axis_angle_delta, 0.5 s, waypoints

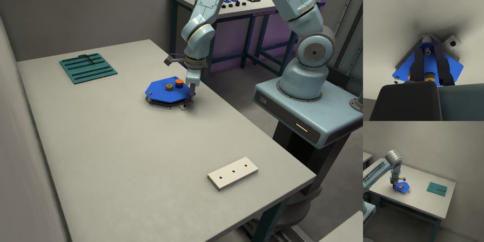R 448 -146 49, 0 0 -100, 62 78 0, 17. Base. Camera 924 502 543, -44 -65 -62, -85 52 6

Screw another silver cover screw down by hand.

position: 0.1 0.2 -0.1; rotation: 0.02 0.06 1.00 0.9; gripper: 0.0
base: 0.0 0.0 0.0
